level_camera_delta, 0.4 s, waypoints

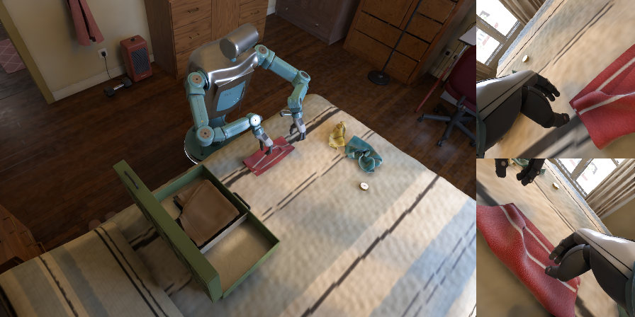R 257 1350 1116, 0 100 0, 78 0 -63, 15, tips 15 32 124, 21 62 125, 4 62 125. L 439 1313 1209, -9 99 11, -66 -14 74, 42, tips 15 -18 124, 21 -75 125, 4 -75 125. Base. Camera 1409, 6 79 61, 100 -7 0

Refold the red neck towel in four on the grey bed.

R526528517500500500501t500500500i500500500m500500500 L500500500500500500499t500500500i500501500m500499500 B500500500
